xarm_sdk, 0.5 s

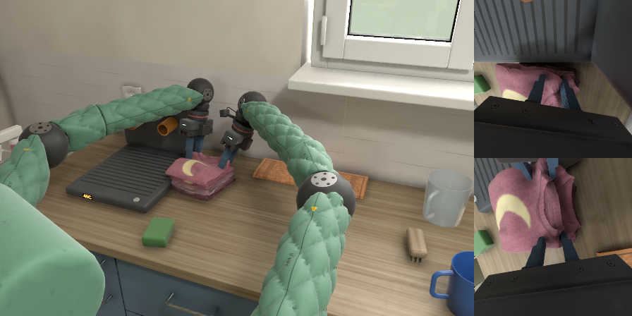R 970 172 81, -18 38 -91, 97 -7 -22, 31. L 983 295 79, -24 5 -97, 93 -26 -25, 31. Camera -114 -372 744, 80 37 -47, 41 -91 -2
right.set_servo_cartesian([969.6, 172.0, 80.8, -166.1, -20.7, 80.6])
right.set_gripper_position(238)
left.set_servo_cartesian([982.9, 294.6, 78.9, -165.8, 0.7, 74.3])
left.set_gripper_position(236)

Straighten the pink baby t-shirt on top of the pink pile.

right.set_servo_cartesian([966.9, 172.5, 79.9, -164.5, -21.0, 80.0])
left.set_servo_cartesian([980.7, 295.6, 78.9, -164.4, 1.0, 74.4])
